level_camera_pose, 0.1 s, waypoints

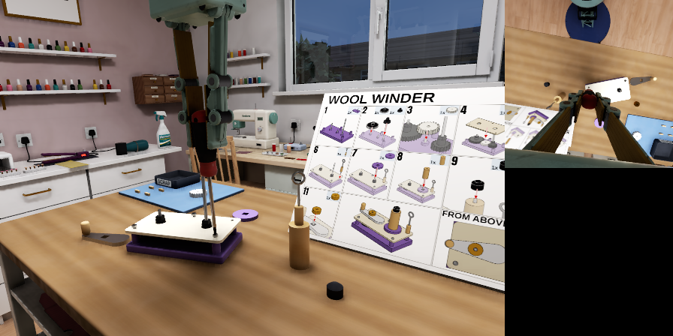R -73 52 497, 0 100 -1, -79 0 61, 31. Base. Camera 270, -1 22 98, 100 4 0
R482513374500600499421500561031 B500500500

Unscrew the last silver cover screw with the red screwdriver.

R482513374500600500421500562000 B499500500
